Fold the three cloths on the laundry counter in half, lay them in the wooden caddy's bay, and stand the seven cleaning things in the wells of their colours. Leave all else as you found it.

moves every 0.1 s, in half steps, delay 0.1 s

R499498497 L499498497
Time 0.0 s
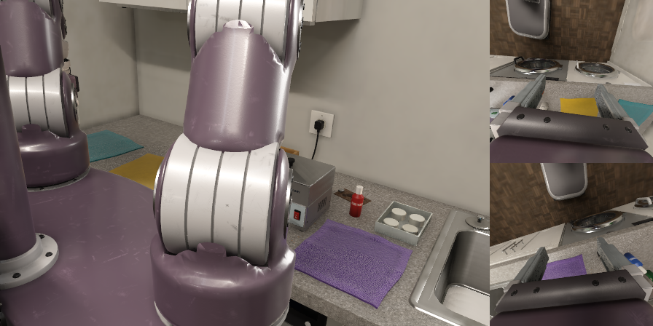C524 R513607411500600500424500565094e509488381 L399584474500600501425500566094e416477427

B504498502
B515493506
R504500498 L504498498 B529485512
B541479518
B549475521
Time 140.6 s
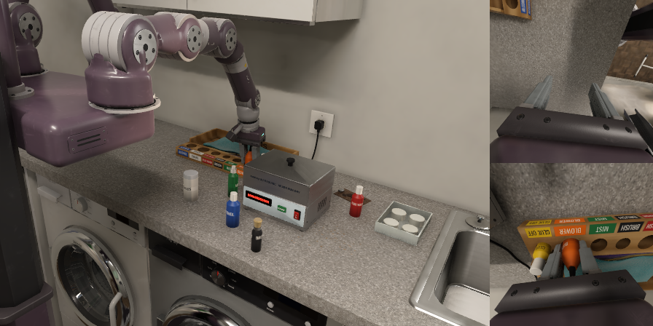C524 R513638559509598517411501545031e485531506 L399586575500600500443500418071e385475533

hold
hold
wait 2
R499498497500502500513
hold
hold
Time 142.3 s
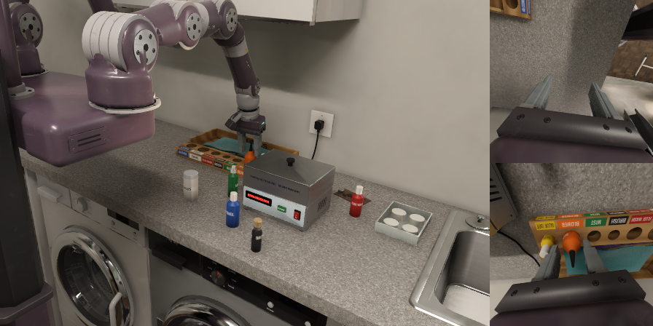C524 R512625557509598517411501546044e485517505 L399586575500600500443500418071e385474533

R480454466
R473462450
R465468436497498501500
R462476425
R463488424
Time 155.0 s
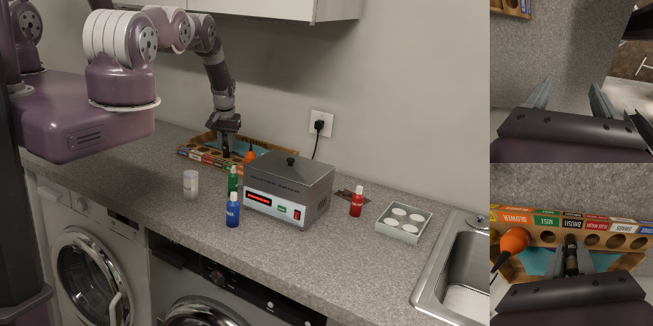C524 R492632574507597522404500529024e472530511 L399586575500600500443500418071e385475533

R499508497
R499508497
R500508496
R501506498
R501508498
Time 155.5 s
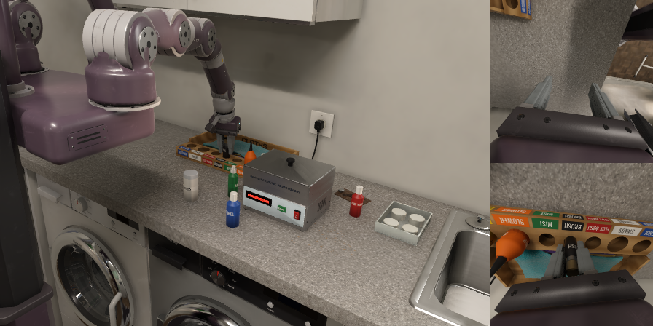C524 R492635574507597522404500529024e472533511 L399586575500600500443500418071e385475533

R499508497
R500508496
R500508496
R500508496
R499506497
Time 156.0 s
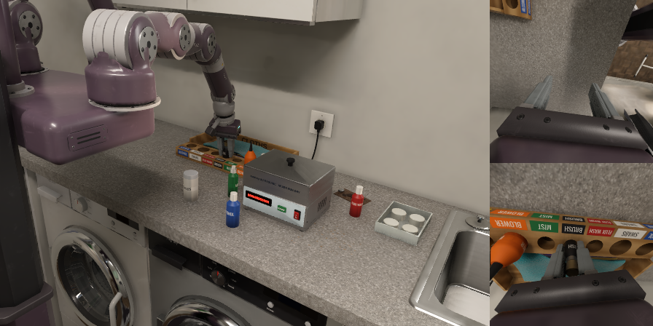C524 R492637574507597522404500529024e472536511 L399586575500600500443500418071e385475533

hold
hold
R500500496500498500507
hold
R500500496500500500500
hold
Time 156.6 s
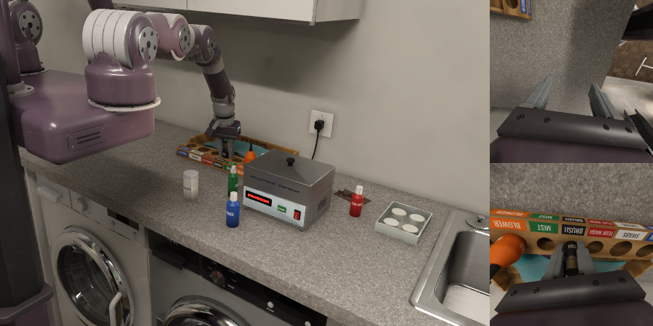C524 R492638574507597523404500529024e472536511 L398586575500600500443500418071e385475533

hold
hold
hold
R499494497
R499488497
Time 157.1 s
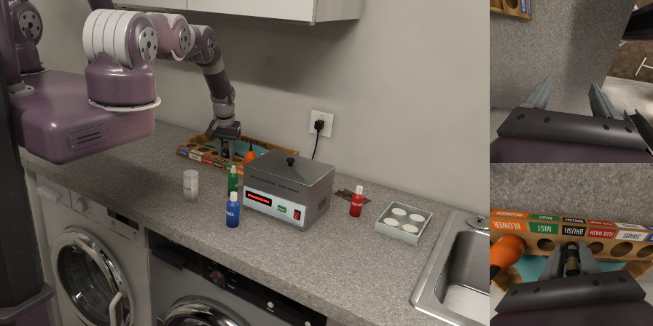C524 R492638574507597522404501529031e472536511 L399586575500600500443500418071e385475533

R499478497
R499470495
R498460492
R498452487
R496448484
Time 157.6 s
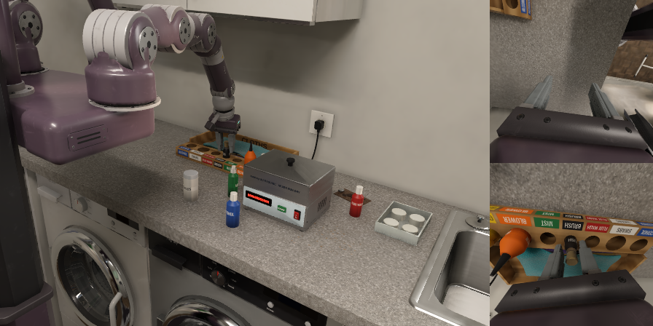C524 R492630573507597523404501529031e472526511 L399586575500600500443500418071e385475533

R495452476500500500511
R495460460
R495474440500502500510
R498484423500506500500
R503488410501506498500
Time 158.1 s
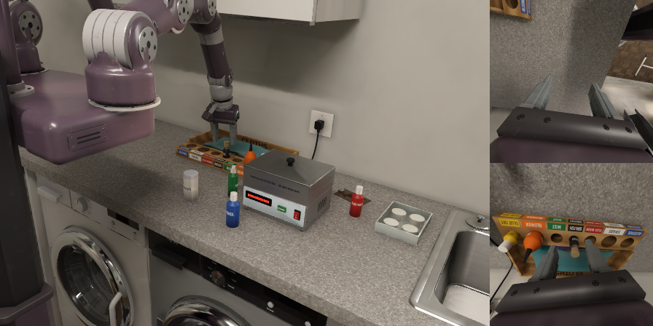C524 R491621559508597524405500531052e473509508 L398586575500600500443500418071e385475533

R508488406503508499500
R511486409503510499500
R517486410501512498500
R521486411501512498503
R523488412501514498500
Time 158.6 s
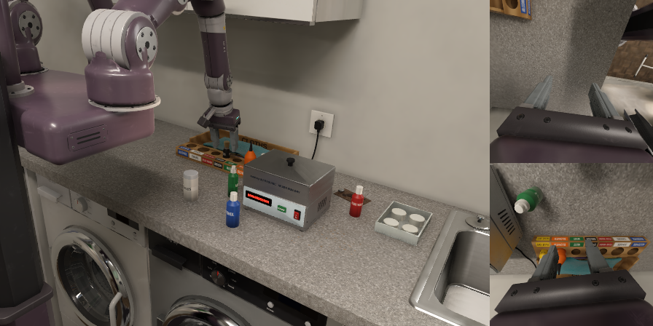C524 R493618538511596525408500539054e477497501 L399586575500600500443500418071e385475533

R524488414501514498500
R522496422501512498500
R516504433500510500500
R512512447500510500500
R508520458500508500500
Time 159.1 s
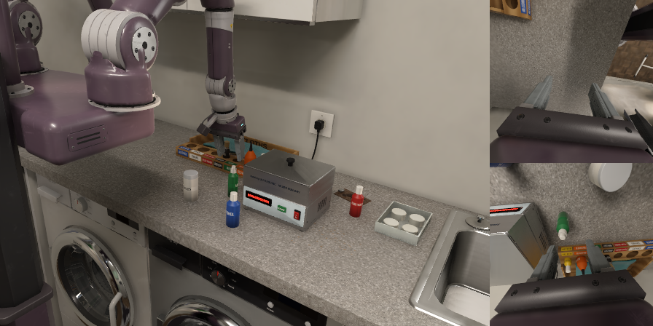C524 R497617520514596525412500548055e483494495 L399586575500600500443500418071e385475533

R505520471500506500500
R501518478
R501510487
hold
hold
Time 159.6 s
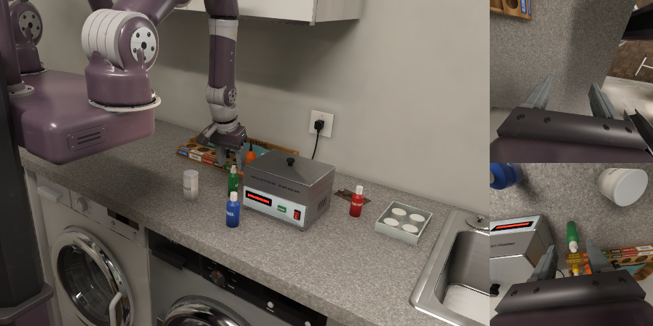C524 R498621515515596525414500550055e486497494 L399586575500600500443500418071e385475533

R500508500498500499497
R502518504
R503528506500502500500
R503534506500502500497
R503538506
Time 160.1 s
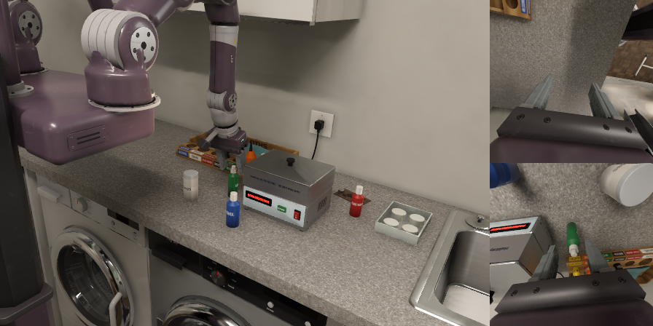C524 R499627517515596524414501551049e486502496 L399586575500600500443500418071e385475533

R503536506501500498497
R501530505
R501522503
R500512500
hold
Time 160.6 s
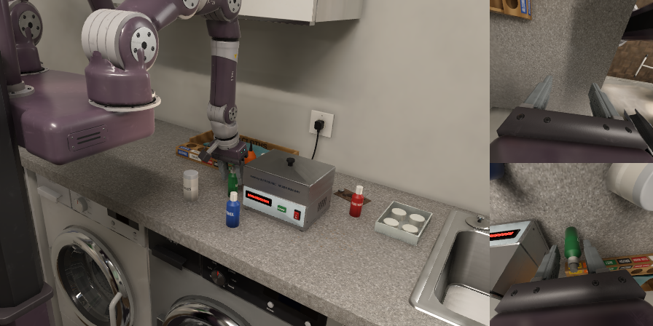C524 R499634518516596524414501551046e487510498 L399586575500600500443500418071e385475533

hold
R499498497500500500497
hold
R500498500500500500497
hold
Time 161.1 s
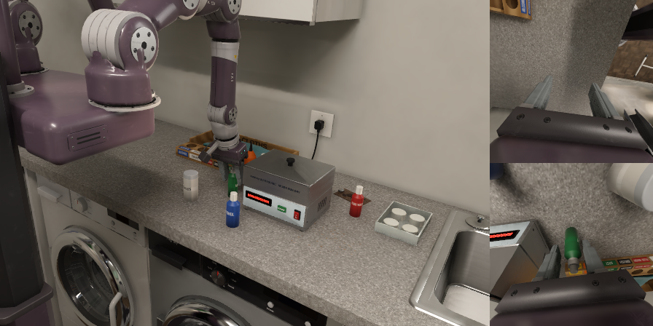C524 R499634518516596524414501551040e487510498 L399586575500600500443500418071e385475533

R499500497500500500497
hold
R499498497500500500497
hold
R501498498500500500497
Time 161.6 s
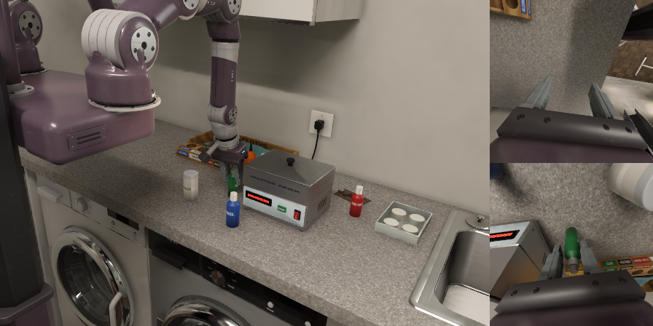C524 R499634518516596524414501551031e487510499 L399586575500600500443500418071e385475533

hold
R499498497500500500497
R498498499
R498498499502500501497
hold
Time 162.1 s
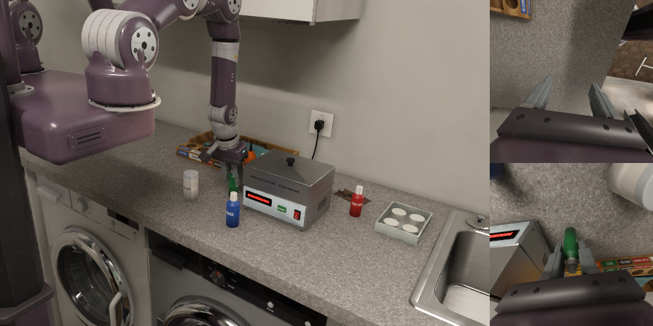C524 R499634519515596524414501551029e487510498 L399586575500600500443500418071e385475533

R499498497500500500500
hold
hold
hold
R501492498
R500484500
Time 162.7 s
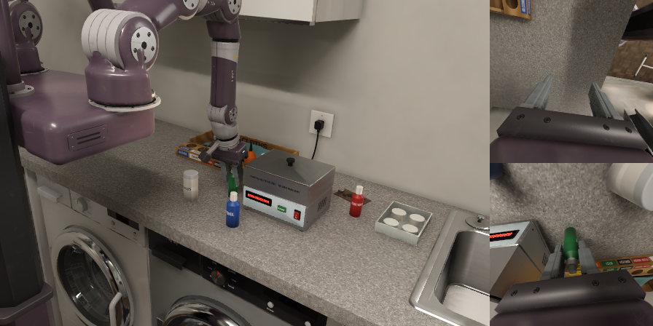C524 R500634519515596524414501551029e487510498 L399586575500600500443500418071e385475533

R497476501
R496470502500498500500
R494466506502496501500
R494466510502496501500
R492468523500494500500
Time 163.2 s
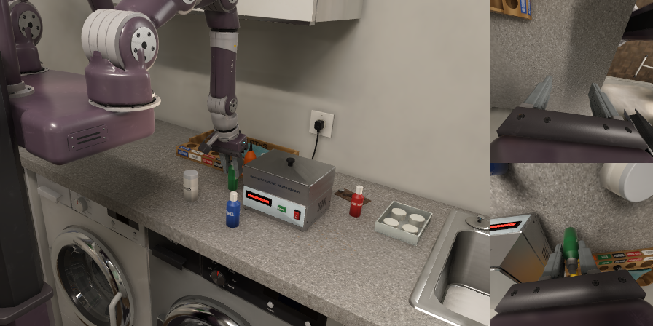C524 R498627520514596525413500549029e485503497 L399586575500600500443500418071e385475533

R490470538500492500500
R488474553500490500500
R487476562500490500500
R489480563500490500500
R492484562502492501500
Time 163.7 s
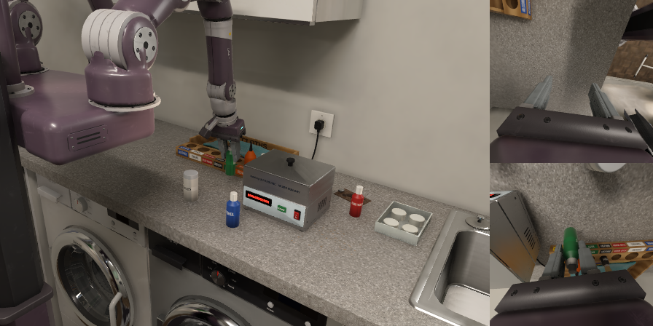C524 R496620536512596526409501542029e480499500 L399586575500600500443500418071e385475533

R493490561502494501500
R496492560502496501500
R497494558
R501492558
R503494555501502498500
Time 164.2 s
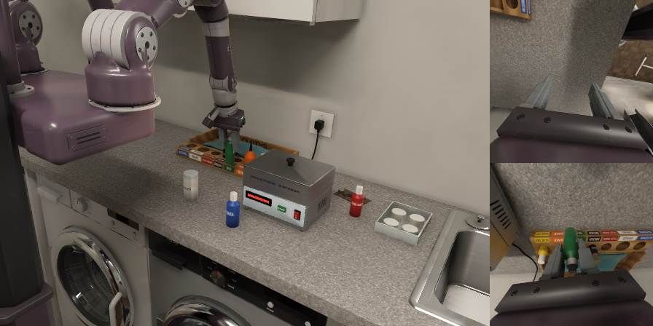C524 R496619550511596526408500539029e477503504 L399586575500600500443500418071e385475533

R509496553501504498500
R515500555
R520506553502504501500
R520510541
R516512528
